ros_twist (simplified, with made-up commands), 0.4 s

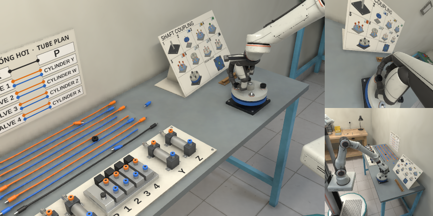R 596 125 80, 0 0 -100, 92 -40 0, 6, tips 16 46 155, 33 84 156, 9 64 98, -14 59 88, -31 58 79. Base. Camera -411 1035 880, 73 -39 -56, -50 -87 -4

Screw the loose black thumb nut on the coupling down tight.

twist: {linear: {x: 0.000, y: 0.000, z: 0.000}, angular: {x: 0.00, y: 0.00, z: 0.00}}
gripper: {position: 0.000}
thumb: {thumb_x: 0.008, thumb_y: -0.012, thumb_z: 0.003}
index: {index_x: -0.011, index_y: 0.012, index_z: 0.004}
middle: {middle_x: 0.000, middle_y: 0.000, middle_z: 0.000}
ring: {ring_x: 0.000, ring_y: 0.000, ring_z: 0.000}
little: {little_x: 0.000, little_y: 0.000, little_z: 0.000}
cmd_vel: {linear: {x: 0.000, y: 0.000}, angular: {z: 0.000}}
